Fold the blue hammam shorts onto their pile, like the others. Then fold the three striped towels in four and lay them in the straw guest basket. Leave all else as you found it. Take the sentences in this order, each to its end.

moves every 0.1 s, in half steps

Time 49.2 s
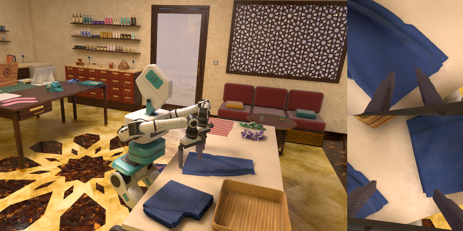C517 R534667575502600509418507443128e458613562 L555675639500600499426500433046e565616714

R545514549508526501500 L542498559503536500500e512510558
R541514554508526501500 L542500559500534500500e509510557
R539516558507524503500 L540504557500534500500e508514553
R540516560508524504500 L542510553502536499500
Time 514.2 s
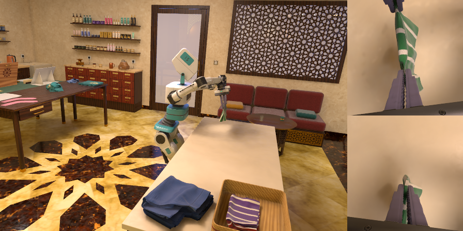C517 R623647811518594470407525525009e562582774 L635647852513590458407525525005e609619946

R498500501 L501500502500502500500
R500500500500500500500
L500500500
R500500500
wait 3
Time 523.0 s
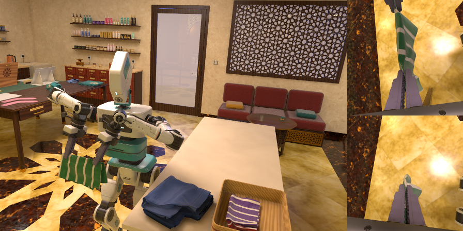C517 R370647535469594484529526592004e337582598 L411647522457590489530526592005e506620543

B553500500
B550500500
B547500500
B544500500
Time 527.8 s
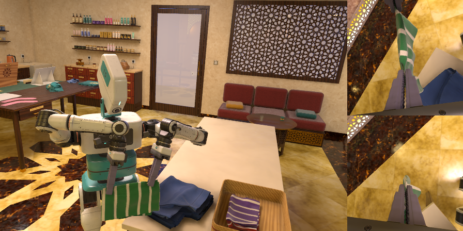C517 R443647467487594468462525589004e380582492 L483647484475589463463526589005e542620567

R500500500 B507500584
B507501584
B507501583
B507501580
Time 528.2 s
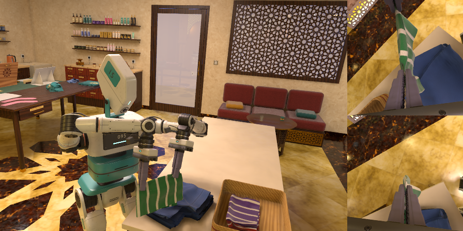C517 R478647478497594465438525575004e407582484 L512647505486589457439526575005e545620597

B507500578
B506500575
B506500572
B506501568
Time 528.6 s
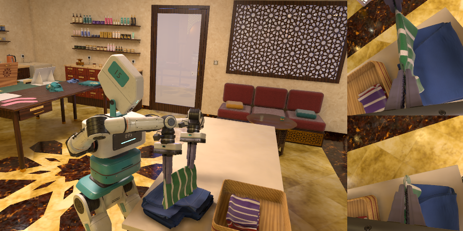C517 R501647491504594465425525561004e433582483 L528647525495589455425526561005e541620625

B505501564
B505500559
B505500554
R499500498 B504500549
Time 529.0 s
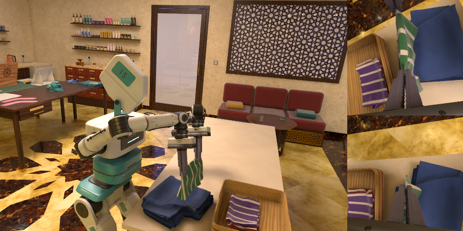C517 R520647508510594467414526545004e454582486 L540647546504589455415526545005e534620645

L500500497 B503500543
B503500537
R499500498 B503500531
L500500500 B502500524
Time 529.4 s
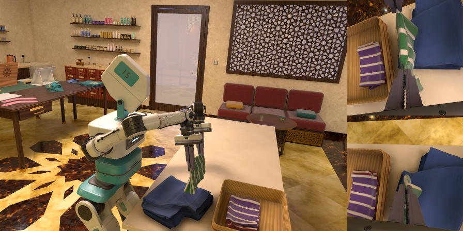C517 R530647520515594468409526534004e466582490 L545647560509589456410526534005e528620658

R499500498 B501500517
L499500498 B501500510
hold
hold
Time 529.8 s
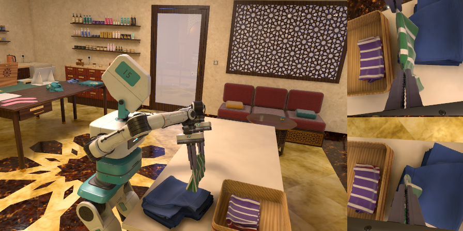C517 R533647525516594469408526530004e470582492 L547647566511589457408526530005e526620661

hold
hold
L500498500500500500500
hold
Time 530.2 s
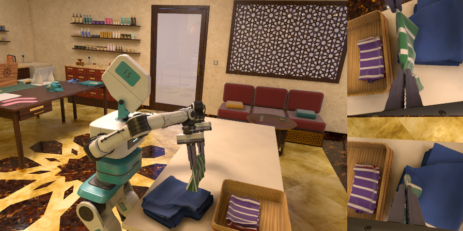C517 R533647525516594469408526530004e470582491 L547647566511590457408526530005e526620661

hold
hold
hold
hold
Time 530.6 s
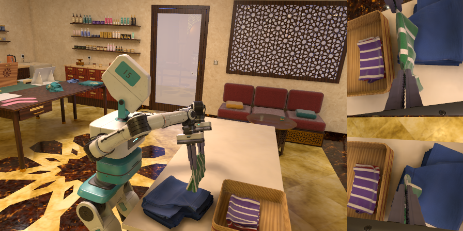C517 R533647525516594469408526530004e470582491 L547647566511590457408526530005e526620661

hold
hold
hold
hold
R502500499 L502500499
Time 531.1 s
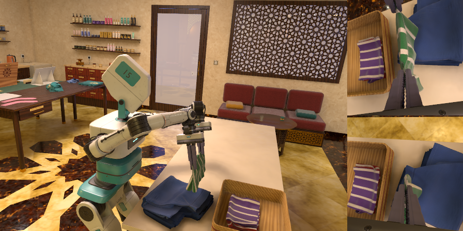C517 R533647524516594469408526530004e470582491 L547647566511590457408526530005e526620661

R505498497 L505498497
R510496493499500498500 L510496493499500498500
R516496491 L516496491
R522494487499500496500 L522494487499500496500
